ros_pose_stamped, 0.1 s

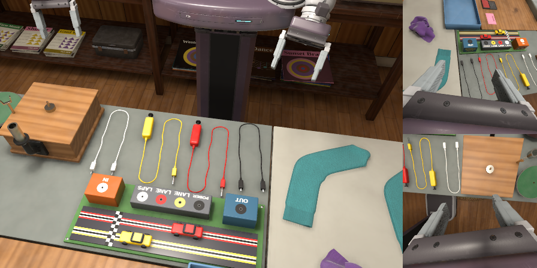R 277 -444 328, 26 7 -96, 23 -97 -1, 86. L 348 213 332, 70 -23 -67, -29 -96 3, 94. Base. Camera 1037 83 891, -62 -10 -78, -15 99 0
right_pose: {position: {x: 0.2770, y: -0.4436, z: 0.3284}, orientation: {x: -0.984, y: -0.116, z: -0.133, w: 0.019}}
right_gripper: {position: 0.0860}
left_pose: {position: {x: 0.3476, y: 0.2130, z: 0.3315}, orientation: {x: 0.906, y: -0.126, z: 0.399, w: 0.071}}
left_gripper: {position: 0.0940}
base: {forward: 0.0000, left: 0.0000, turn_left: 0.000}

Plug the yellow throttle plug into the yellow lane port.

right_pose: {position: {x: 0.2936, y: -0.4082, z: 0.3067}, orientation: {x: -0.962, y: -0.245, z: -0.118, w: -0.008}}
right_gripper: {position: 0.0804}
left_pose: {position: {x: 0.3480, y: 0.2131, z: 0.3313}, orientation: {x: 0.906, y: -0.127, z: 0.399, w: 0.071}}
